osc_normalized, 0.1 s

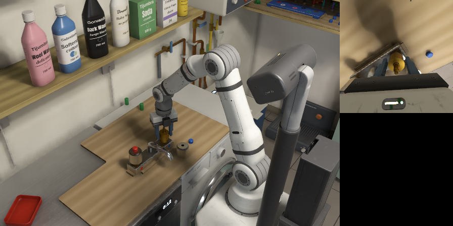R 511 -43 87, 0 0 -100, -48 -88 0, 50. Base. Camera -306 886 1147, 51 -61 -61, -77 -64 0

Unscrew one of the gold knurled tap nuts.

[0.003, -0.003, -0.004, -0.008, 0.001, -0.327, 0.09, 0.000, 0.000, 0.000]
